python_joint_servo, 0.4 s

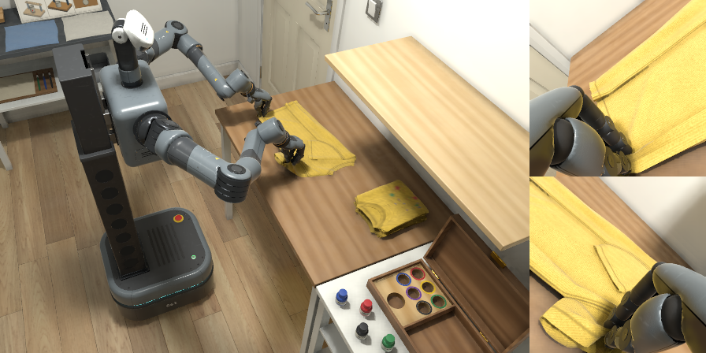R joints 59 84 -76 130 44 -53 69, 542 -200 56, -2 0 -100, 99 16 -2, 0, tips 16 41 124, 24 53 126, 6 52 126, -13 48 121. L joints 65 61 -82 121 36 -74 95, 563 111 31, 0 -1 -100, -99 -16 0, 0, tips 16 -38 124, 24 -51 125, 6 -51 125, -13 -48 121. Torso joints 511. Base. Camera -90 -1329 1300, 29 63 -72, 92 -40 3
right.servo_j([1.023, 1.464, -1.326, 2.265, 0.768, -0.919, 1.204])
right.gripper.move(0.000)
right.move_thumb(0.016, 0.041, 0.124)
right.move_index(0.024, 0.053, 0.126)
right.move_middle(0.006, 0.052, 0.126)
right.move_ring(-0.013, 0.048, 0.121)
left.servo_j([1.136, 1.065, -1.434, 2.115, 0.624, -1.290, 1.665])
left.gripper.move(0.000)
left.move_thumb(0.016, -0.038, 0.124)
left.move_index(0.024, -0.051, 0.125)
left.move_middle(0.006, -0.051, 0.125)
left.move_ring(-0.013, -0.048, 0.121)
torso.move(0.511)
base.move(0.000, 0.000, 0.000)

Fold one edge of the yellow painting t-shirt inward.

right.servo_j([1.096, 1.420, -1.296, 2.201, 0.882, -0.968, 1.138])
right.move_thumb(0.023, 0.081, 0.102)
right.move_index(0.022, 0.027, 0.113)
right.move_middle(0.006, 0.038, 0.118)
right.move_ring(-0.012, 0.048, 0.121)
left.servo_j([1.150, 1.067, -1.418, 2.107, 0.651, -1.292, 1.646])
left.move_thumb(0.023, -0.078, 0.102)
left.move_index(0.022, -0.026, 0.112)
left.move_middle(0.006, -0.040, 0.118)
